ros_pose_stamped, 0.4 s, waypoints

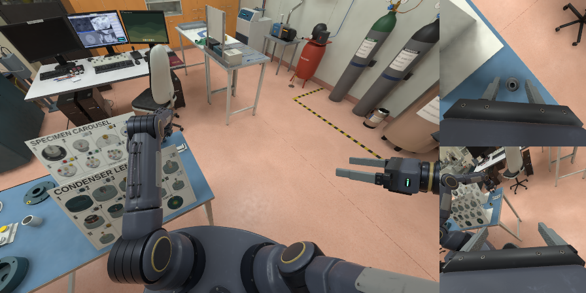R 313 -327 364, 49 66 -58, 60 -73 -32, 110. L 647 424 24, 7 34 -94, 98 -20 0, 54. Base. Camera 49 8 727, 63 7 -77, 11 -99 0
right_pose: {position: {x: 0.3133, y: -0.3267, z: 0.3637}, orientation: {x: -0.857, y: -0.231, z: -0.361, w: 0.286}}
right_gripper: {position: 0.1100}
left_pose: {position: {x: 0.6468, y: 0.4241, z: 0.0239}, orientation: {x: -0.762, y: -0.623, z: -0.136, w: 0.112}}
left_gripper: {position: 0.0540}
base: {forward: 0.0000, left: 0.0000, turn_left: 0.000}

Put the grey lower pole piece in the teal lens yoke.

right_pose: {position: {x: 0.3131, y: -0.3268, z: 0.3637}, orientation: {x: -0.857, y: -0.231, z: -0.361, w: 0.286}}
left_pose: {position: {x: 0.6471, y: 0.4241, z: 0.0228}, orientation: {x: -0.762, y: -0.623, z: -0.137, w: 0.111}}
left_gripper: {position: 0.0140}
base: {forward: 0.0001, left: -0.0001, turn_left: 0.000}
